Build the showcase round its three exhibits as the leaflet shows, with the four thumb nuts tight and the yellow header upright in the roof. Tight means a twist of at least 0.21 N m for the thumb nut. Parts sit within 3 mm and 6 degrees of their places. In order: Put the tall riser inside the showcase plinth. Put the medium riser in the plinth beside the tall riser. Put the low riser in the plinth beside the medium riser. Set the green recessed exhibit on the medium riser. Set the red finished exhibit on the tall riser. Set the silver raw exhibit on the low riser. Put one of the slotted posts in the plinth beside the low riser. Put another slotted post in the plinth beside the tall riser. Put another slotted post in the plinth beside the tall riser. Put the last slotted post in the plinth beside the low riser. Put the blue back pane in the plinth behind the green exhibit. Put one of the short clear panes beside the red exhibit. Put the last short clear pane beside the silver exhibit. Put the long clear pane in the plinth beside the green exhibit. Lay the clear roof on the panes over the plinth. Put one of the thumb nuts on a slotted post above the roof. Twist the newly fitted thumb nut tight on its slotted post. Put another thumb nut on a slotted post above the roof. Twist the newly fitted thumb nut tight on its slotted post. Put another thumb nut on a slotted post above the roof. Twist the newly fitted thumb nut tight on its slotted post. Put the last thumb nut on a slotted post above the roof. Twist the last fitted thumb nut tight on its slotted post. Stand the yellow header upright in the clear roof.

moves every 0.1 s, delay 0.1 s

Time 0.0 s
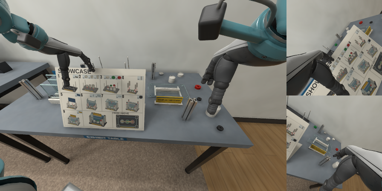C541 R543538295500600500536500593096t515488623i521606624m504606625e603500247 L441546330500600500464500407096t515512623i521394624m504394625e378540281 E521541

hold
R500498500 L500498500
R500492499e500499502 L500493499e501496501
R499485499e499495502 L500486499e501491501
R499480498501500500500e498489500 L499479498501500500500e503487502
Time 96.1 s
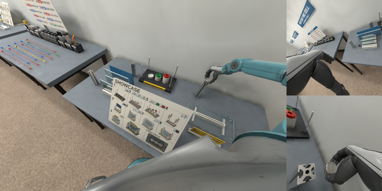C552 R621619382500600500499500600036t515519624i524570625m506571625e622543292 L382544283500600500535500406096t515512623i521394624m504394625e371544210 E480552

R453476508
R453475503
R452475499
R452476495
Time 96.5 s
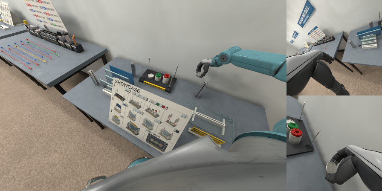C552 R601609386500600500500500600036t515519624i524570625m506571625e620541294 L382544283500600500535500406096t515512623i521394624m504394625e371544210 E480552

R452477492
R453477490
R456478490e494493508
R461481489
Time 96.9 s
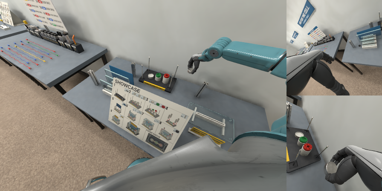C552 R581599383500600501500499600036t515519624i524570625m506571625e619540296 L382544283500600500535500406096t515512623i521394624m504394625e371544210 E480552

R469485490
R478490492
R488494496
R496498499
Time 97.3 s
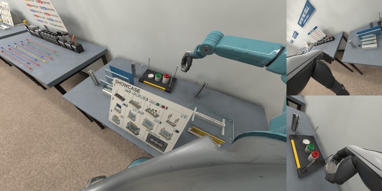C552 R568593379500600500500500600036t515519624i524570625m506571625e616538299 L382544283500600500535500406096t515512623i521394624m504394625e371544210 E480552

hold
R500500500
hold
B501502499
Rt504527493i498486497 B505506496
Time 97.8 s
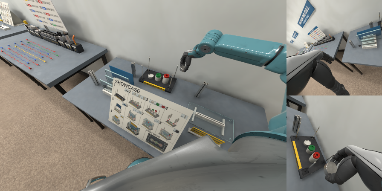C552 R567592379500600500499500600036t515519624i524570625m506571625e616538300 L382544283500600500535500406096t515512623i521394624m504394625e371544210 E480552

B510512493
B516520489
B522526486
B527532482
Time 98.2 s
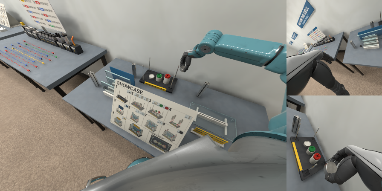C552 R567592379500600500499500600036t516519624i524570626m506570625e617538300 L382544283500600500535500406096t515512623i521394624m504394625e372544209 E480552

B531537479
B534541477
B538545475
B541548473
